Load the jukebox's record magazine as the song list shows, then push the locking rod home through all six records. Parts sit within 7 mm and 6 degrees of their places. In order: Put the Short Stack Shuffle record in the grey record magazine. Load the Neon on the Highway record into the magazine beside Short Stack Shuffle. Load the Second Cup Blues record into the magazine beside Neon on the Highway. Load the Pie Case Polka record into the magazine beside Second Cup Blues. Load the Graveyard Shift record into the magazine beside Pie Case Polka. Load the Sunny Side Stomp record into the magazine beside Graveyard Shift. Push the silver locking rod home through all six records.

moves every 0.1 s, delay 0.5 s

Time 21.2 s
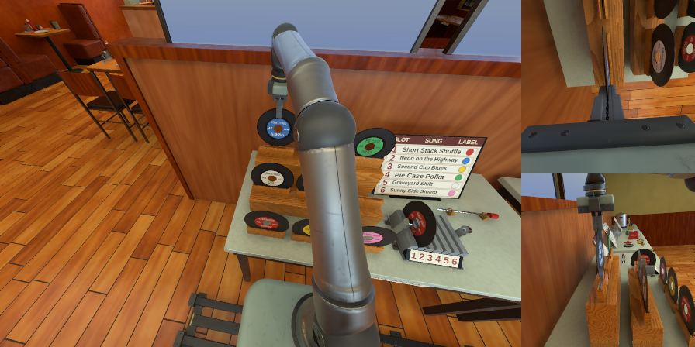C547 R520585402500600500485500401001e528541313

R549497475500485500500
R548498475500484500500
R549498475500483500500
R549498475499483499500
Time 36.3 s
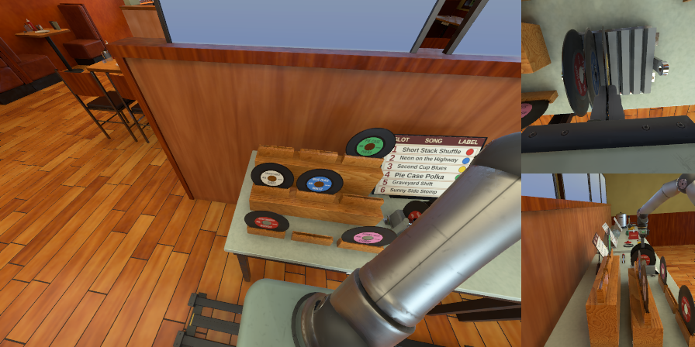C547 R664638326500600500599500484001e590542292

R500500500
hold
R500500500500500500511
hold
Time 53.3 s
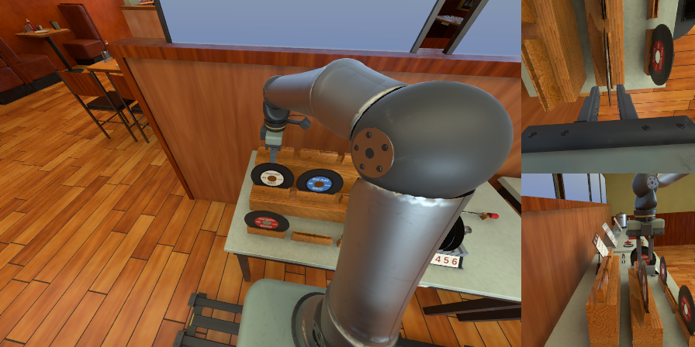C547 R512607366500600500485500401024e534524282

R500519500
R500516500
R500511500
R500507500
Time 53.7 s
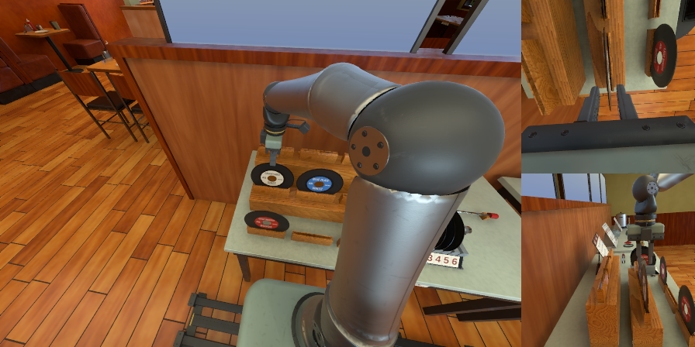C547 R512612366501600500485500401024e534524284

R500503500
R500501500
R500500500500501500476
hold
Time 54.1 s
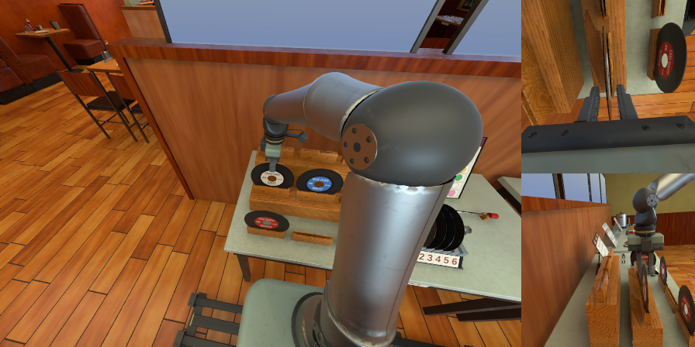C547 R512619366501600500485500401024e534525286

R500500500
hold
R500499500
R500494500
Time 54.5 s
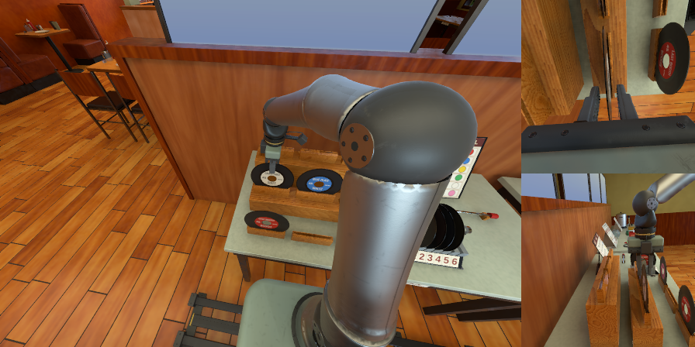C547 R512620366501600500484500401024e533525286

R500488500
R500483500
R500480500
R500481500
R500484500
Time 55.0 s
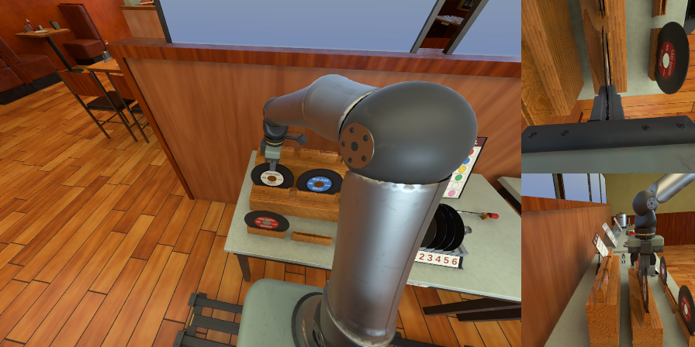C547 R512620366501600500484500401001e534525286

R500492500
R500497500
hold
hold
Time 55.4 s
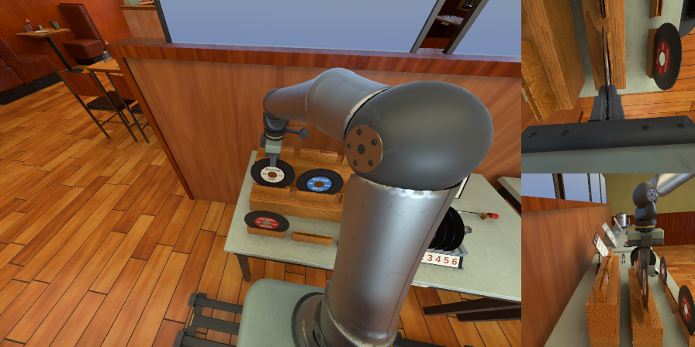C547 R512612366500600500484500401001e534524283

R501492497
R502482494
R506476488500499500500
R511474482
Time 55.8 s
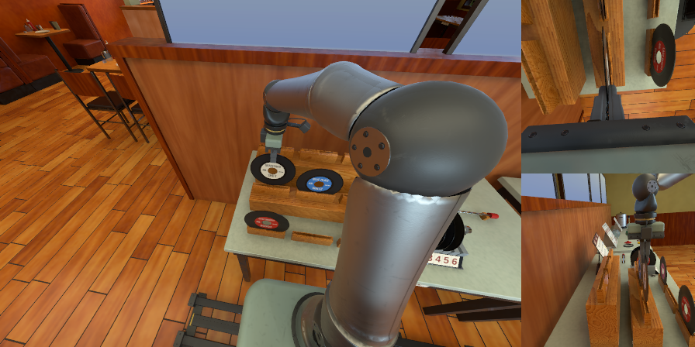C547 R512609366501600500484500401001e534524283

R519472476500498500500
R528473473500495500500
R537477476499492500500
R544481480499490500500
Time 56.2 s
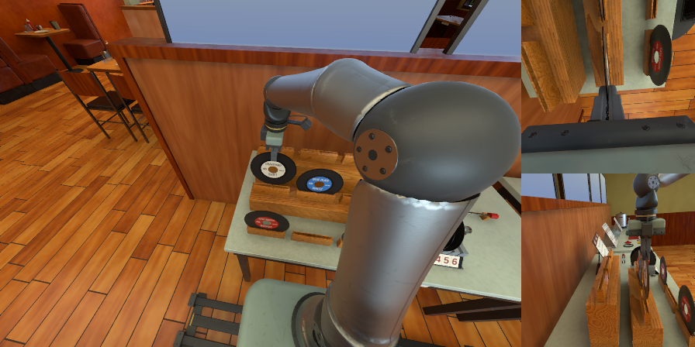C547 R513604364501600500484500401001e535522278

R548486485499488500500
R551489488500487500500
R552492492500486500500
R552493494500485500500
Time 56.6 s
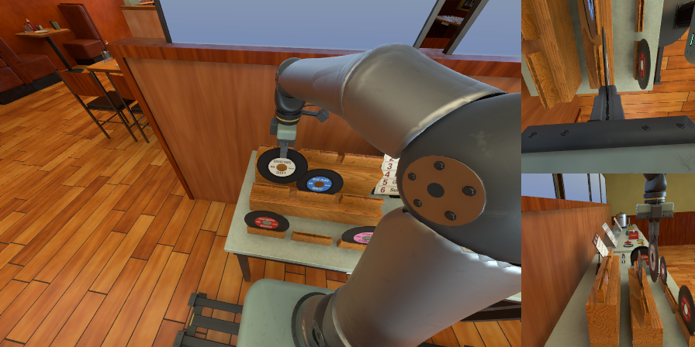C547 R523592354500600501490501401001e539519264

R552495496499485500500
R552496496499486499500
R553497496500486499500
R553497497500486500500
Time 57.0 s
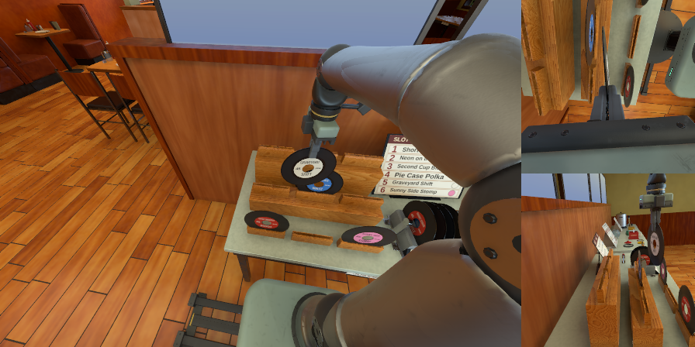C547 R544586348500600500509500400001e542519257

R553497497500486500500
R553498497500485499500
R553498495500485499500
R553499495500486500500
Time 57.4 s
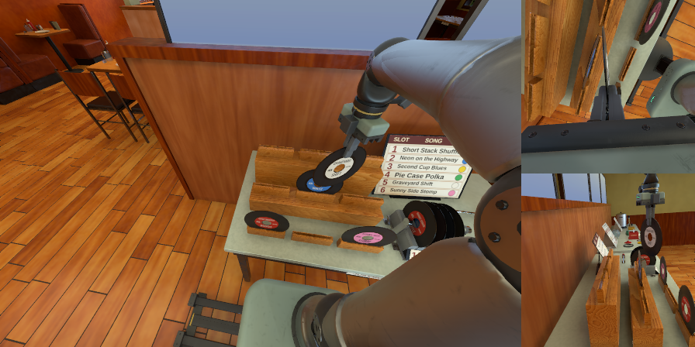C547 R567584345500600500531500405001e544519259

R552499495500486500500
R552499494500486499500
R552500493500485499500
R552500492500485500500
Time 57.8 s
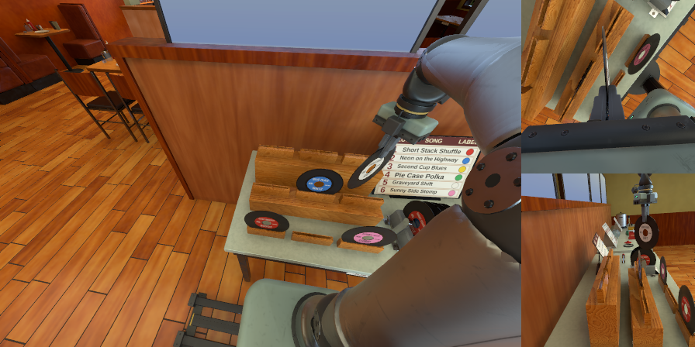C547 R591583344500600500551500414001e547520266

R552500491500486500500
R552501490500486499500
R552502488500486499500
R551502487500486500500
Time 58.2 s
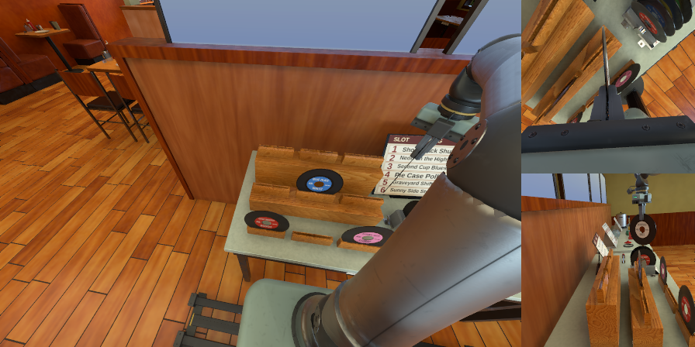C547 R614582341500600500568500427001e554523276

R551503486500486500500
R550505486500485499500
R548509485500486499500
R545514485501487500500
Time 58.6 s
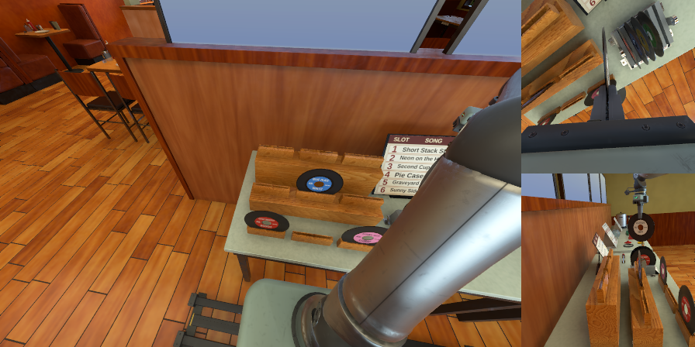C547 R638583337500600500583500444001e566528285

R538521487500489500500
R529529489500491499500
R520538493500492499500
R513544494500494500500
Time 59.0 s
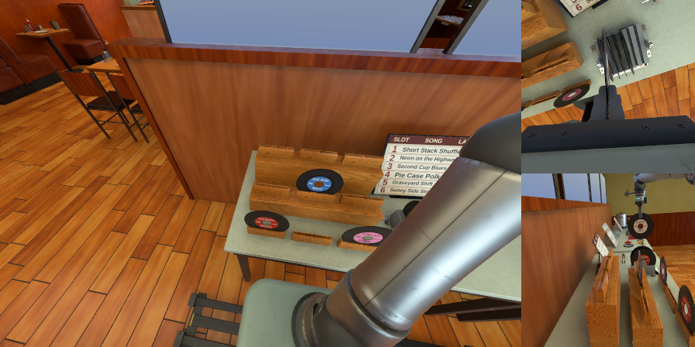C547 R660584331500600499593500464001e582536290

R507545497500496500500e503505506
R503542499
R501539500
R500536500
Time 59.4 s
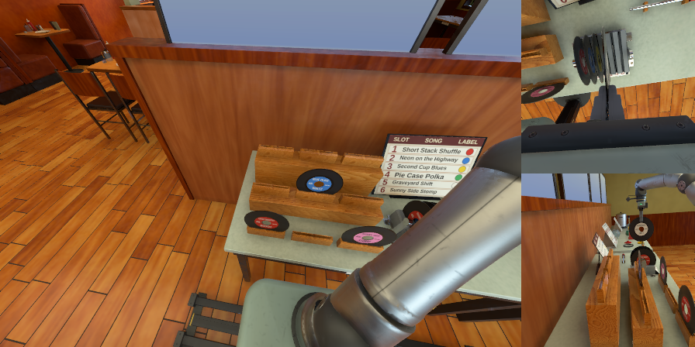C547 R675595325500600500598500479001e593543290

R499531500
R499527500
R500524499
R501523500
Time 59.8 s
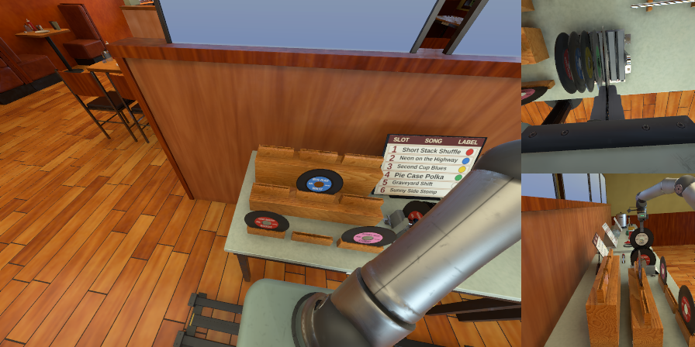C547 R678615324500600500599500484001e594546293

R500523500
R500522500
R500519500
R500516500
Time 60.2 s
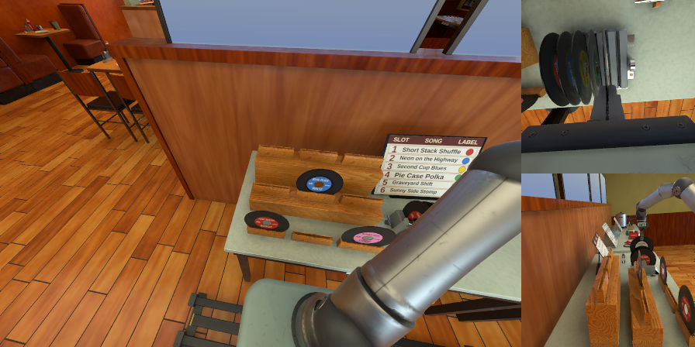C547 R678628324500600500599500484001e596548294

R500511500
R500507500
hold
hold
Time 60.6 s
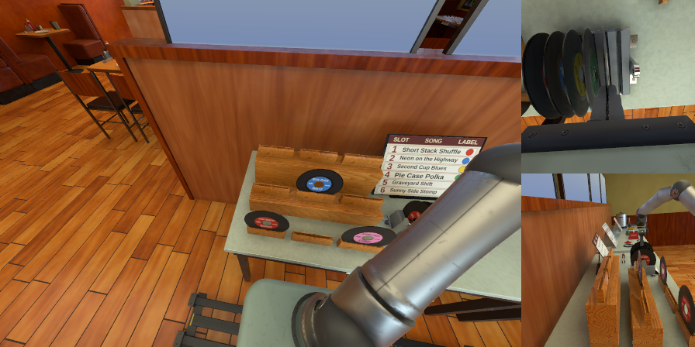C547 R678638324500600500599500484001e598550296

hold
R500500500500500500511
hold
hold
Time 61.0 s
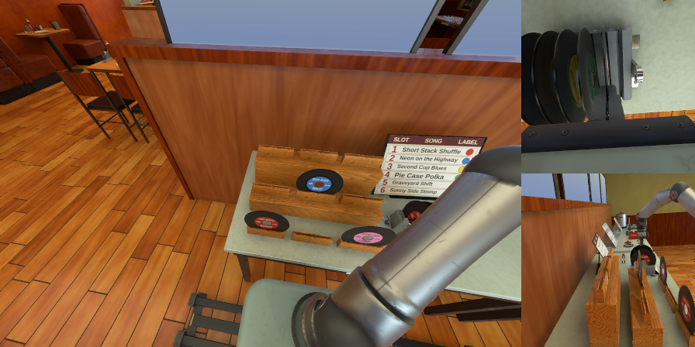C547 R678643324500600500599500484001e599551296

hold
R500495500
R500485500
R500476500
R499470500
